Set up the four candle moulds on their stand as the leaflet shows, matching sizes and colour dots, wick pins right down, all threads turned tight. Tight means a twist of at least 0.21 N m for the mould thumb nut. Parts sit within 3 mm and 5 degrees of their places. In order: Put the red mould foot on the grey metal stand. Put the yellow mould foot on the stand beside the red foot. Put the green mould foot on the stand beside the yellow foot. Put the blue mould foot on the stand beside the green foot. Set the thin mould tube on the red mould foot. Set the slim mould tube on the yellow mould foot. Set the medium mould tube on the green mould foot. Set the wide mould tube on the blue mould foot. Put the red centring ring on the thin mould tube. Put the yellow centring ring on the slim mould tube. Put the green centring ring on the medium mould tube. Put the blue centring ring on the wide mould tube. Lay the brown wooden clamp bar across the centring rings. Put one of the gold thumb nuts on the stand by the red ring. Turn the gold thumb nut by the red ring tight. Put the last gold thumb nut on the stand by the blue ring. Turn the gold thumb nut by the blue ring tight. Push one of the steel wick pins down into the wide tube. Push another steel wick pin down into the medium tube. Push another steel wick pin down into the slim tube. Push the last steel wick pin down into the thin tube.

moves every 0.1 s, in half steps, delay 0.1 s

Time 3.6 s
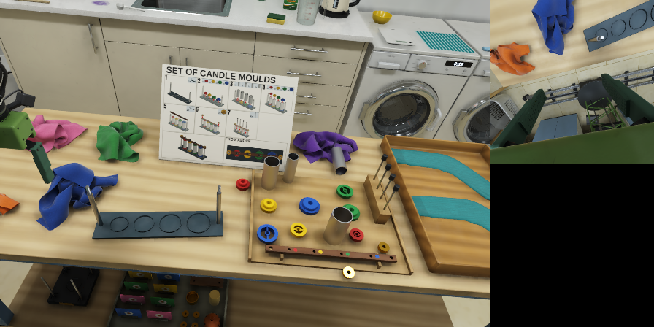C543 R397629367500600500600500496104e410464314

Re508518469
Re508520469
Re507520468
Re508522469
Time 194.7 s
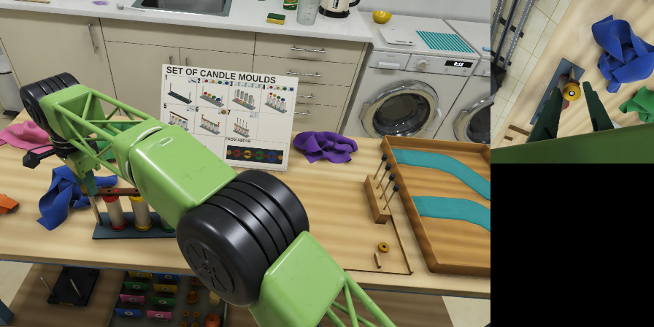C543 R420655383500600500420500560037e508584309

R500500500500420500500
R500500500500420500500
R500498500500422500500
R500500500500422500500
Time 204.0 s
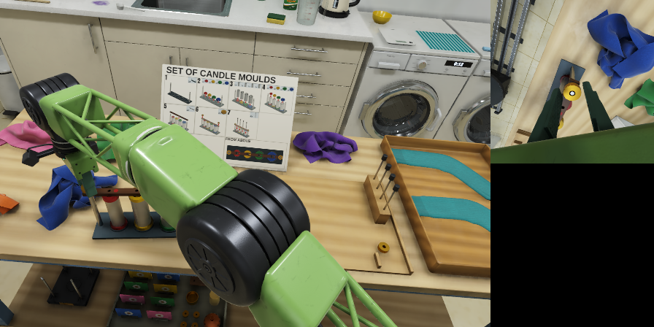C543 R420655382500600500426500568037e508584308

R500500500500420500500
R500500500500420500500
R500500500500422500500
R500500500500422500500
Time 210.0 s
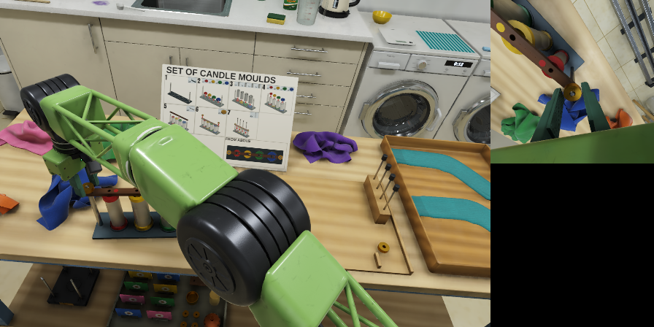C543 R420655382500600500456500410036e508583308

R500500500500498500500
R500500500500488500500
R499500502500472500500
R499500502500450500500
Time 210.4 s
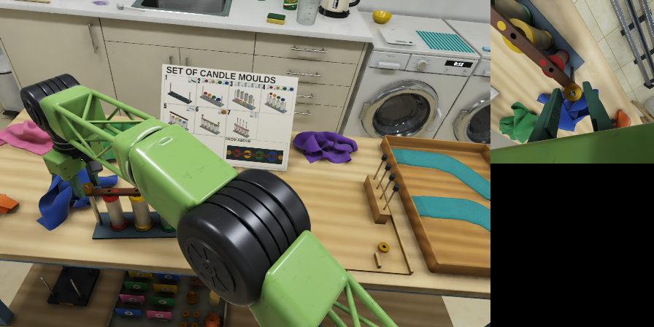C543 R420655382500600500460500408037e508583308

R500500500500432500500
R501500498500422500500
R500500500500420500500
R500500500500420500500
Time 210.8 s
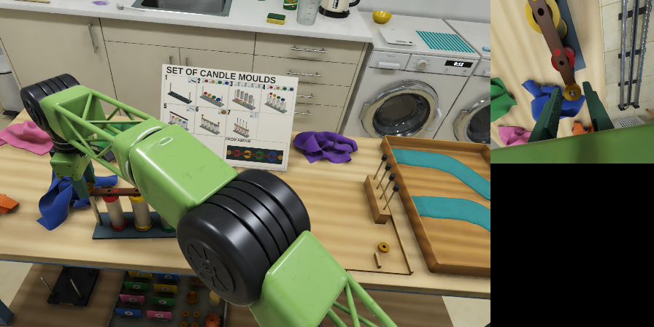C543 R420655382500600500508500400037e508584308

R500500500500422500500
R500498500500422500500
R500500500500420500500
R500500500500420500500
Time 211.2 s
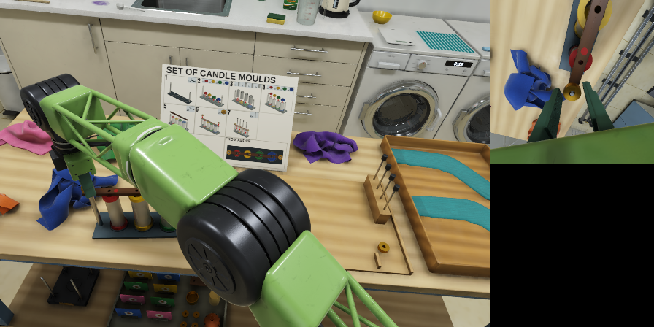C543 R420655383500600500564500423037e508583308

R500500500500422500500
R500502500500422500500
R500500500500420500500
R500500500500420500500
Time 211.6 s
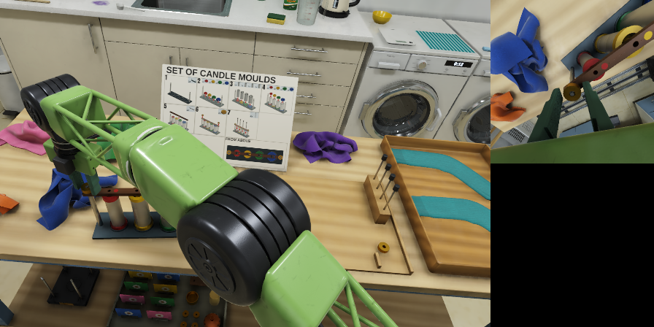C543 R420655382500600500597500474037e508583308

R500500500500422500500
R500500500500422500500
R500500500500420500500
R500500500500420500500
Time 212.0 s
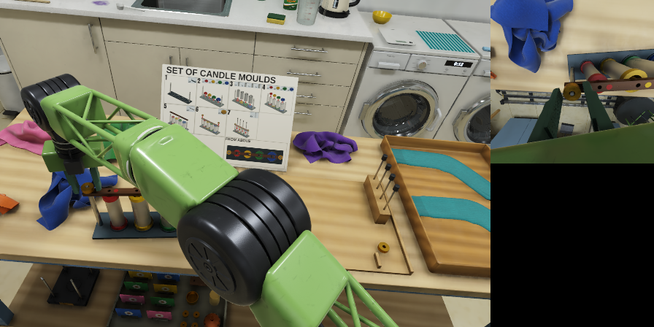C543 R420655382500600500594500535037e508583308

R500500500500420500500
R500500500500422500500
R500500500500422500500
R500500500500420500500
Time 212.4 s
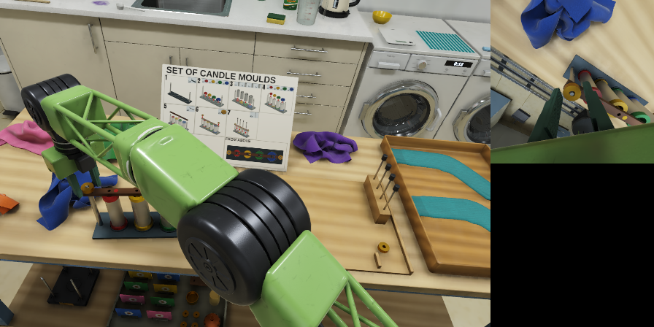C543 R420655382500600500556500583037e508584309

R500500500500420500500
R500500500500422500500
R500498500500422500500
R500500500500420500500
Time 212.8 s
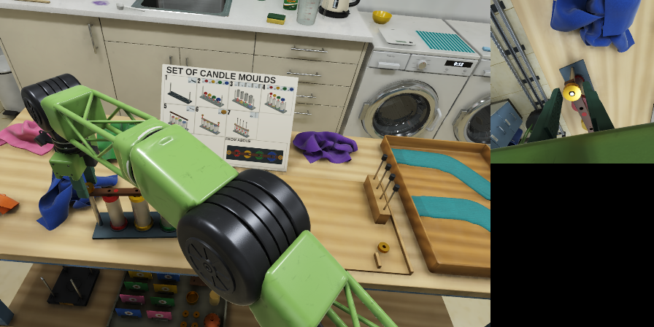C543 R420655382500600500498500600037e508584309

R500500500500420500500
R500500500502420501500
R500500500502422501500
R500500500500422500500
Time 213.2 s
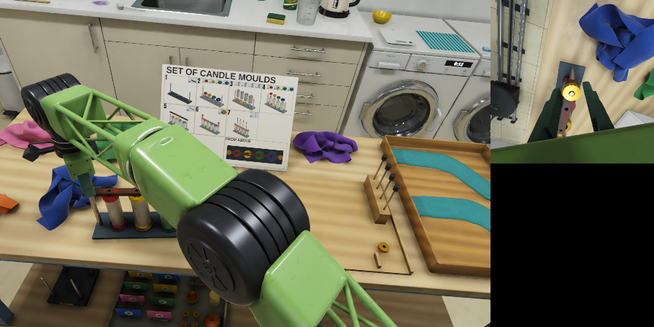C543 R420655383500600500440500580037e508584309

R500502500501420498500
R500500500500420500500
R498496499500422500500
R499502502500422500500
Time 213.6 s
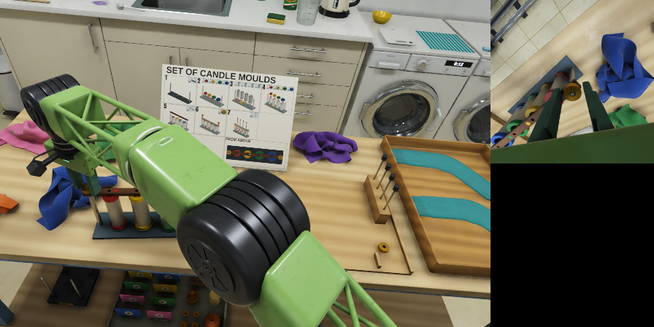C543 R420655382500600500405500531037e508584309

R500502500500420500500
R502500501500420500500
R500500500500422500500
R500500500500436500500
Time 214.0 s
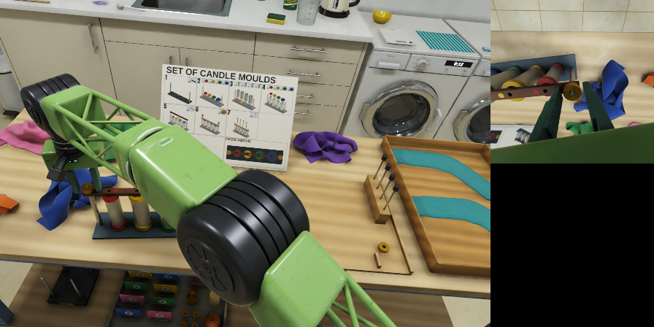C543 R420655383500600500405500470037e508584309

R500500500500468500500
hold
hold
R501500498500500500478
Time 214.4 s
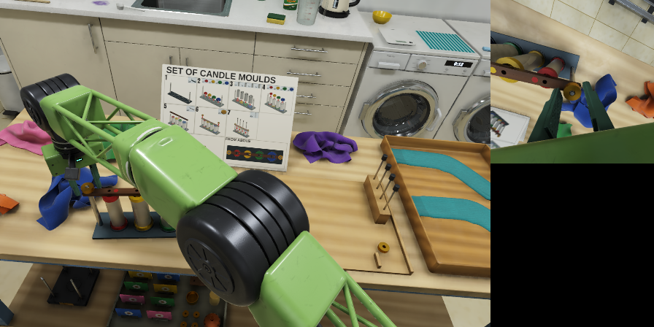C543 R420655383500600500417500444037e508584309

hold
hold
R499500502
hold
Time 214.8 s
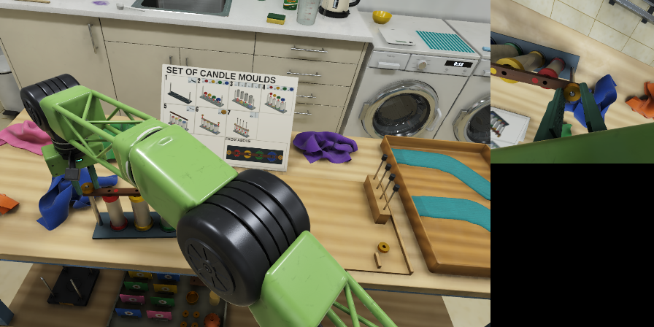C543 R420655382500600500418500443027e508584308

hold
R499500502500516500500
R499500502500550500500
R499500502500574500500
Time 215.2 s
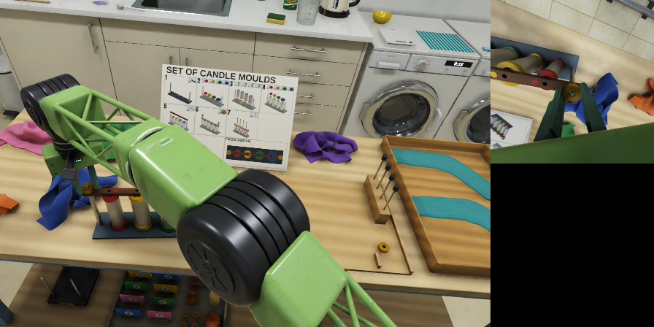C543 R420655382500600500412500452026e508584309

R499500502500580500500
R499500502500580500500
R499500502500582500500
R499500502500582500500
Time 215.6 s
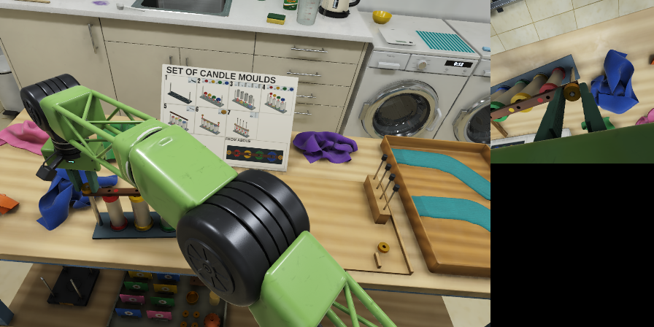C543 R420655382500600500401500511026e508584309

R499500502500580500500
R502500501500582500500
R502500501500582500500
R502500501500580500500
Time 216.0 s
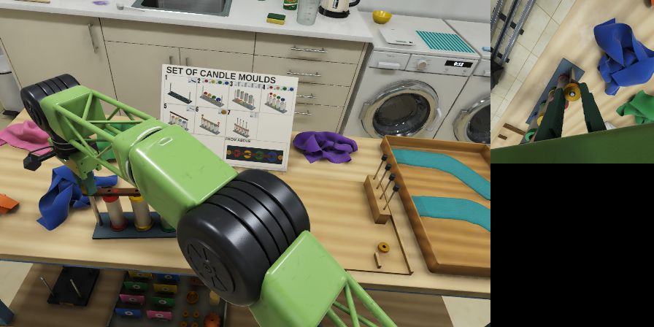C543 R420656382500600500426500567026e508584309

R500500500500582500500
R500500500500582500500
R502500501500580500500
R502500501500580500500
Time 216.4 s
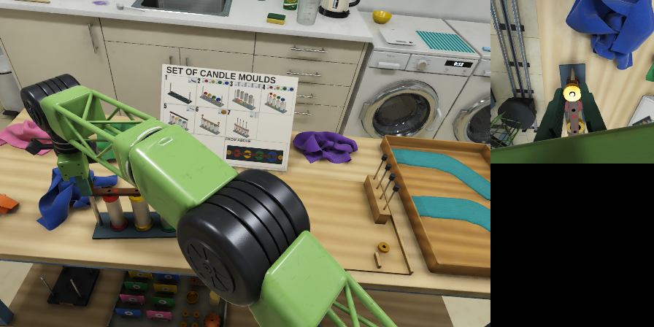C543 R420656382500600500479500598026e508584309

R502500501500582500500
R500500500500580500500
R500500500500580500500
R501500498500580500500
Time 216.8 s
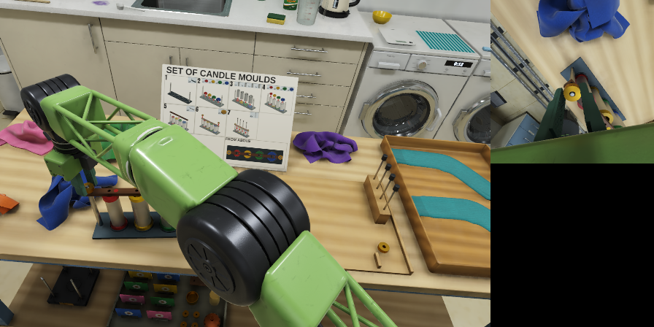C543 R420656383500600500540500592026e508584309

R503500500500580500500
R501500498500580500500
R501500498498580499500
R501500498498580499500
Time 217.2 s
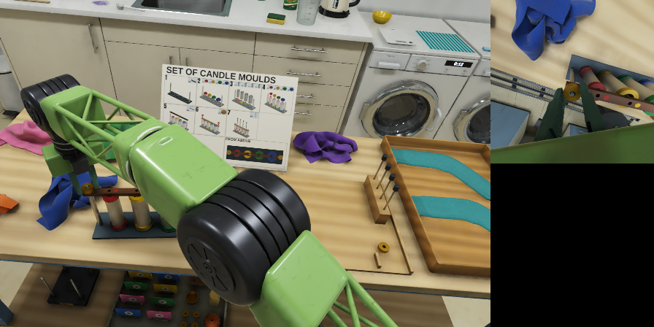C543 R420656383500600500586500551026e508583308

R501500498500580500500
R501500498500580500500
R501500498500580500500
R500500500500580500500
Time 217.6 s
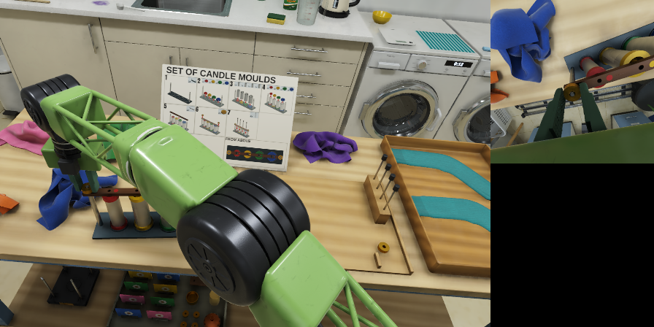C543 R420656383500600500600500491026e508584309

R500500500500580500500
R498500499500580500500
R498500499500580500500
R498500499500580500500
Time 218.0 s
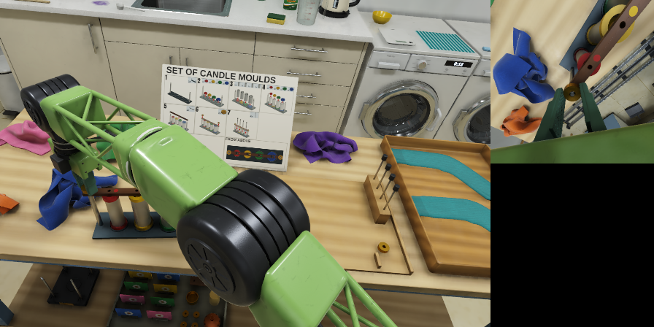C543 R420656383500600500576500435026e508584309

R500500500500574500500
R500500500500556500500
R498500499500542500500
R498500499500536500500
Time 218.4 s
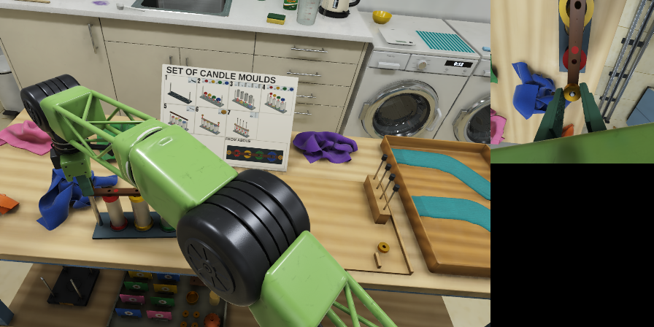C543 R420656383500600500535500406026e508584309

R498500499500534500500
R498500499500534500500
R498500499500534500500
R500500500499534502500
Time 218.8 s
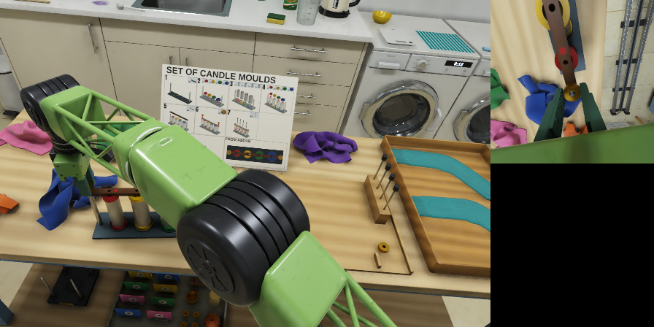C543 R420656382500600500509500400026e508584308

R500500500499530502500
R500500500500518500500
hold
hold
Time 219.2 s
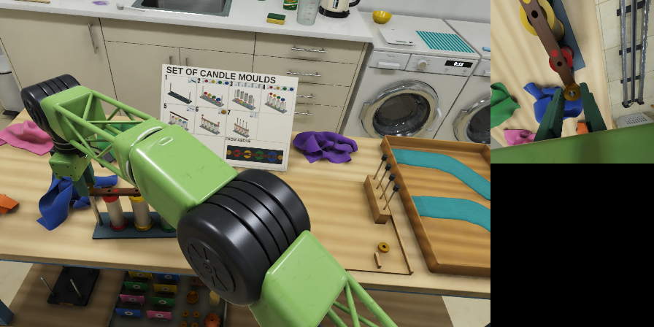C543 R420656382500600500493500400027e508584309

R500500500500502500511
hold
hold
hold
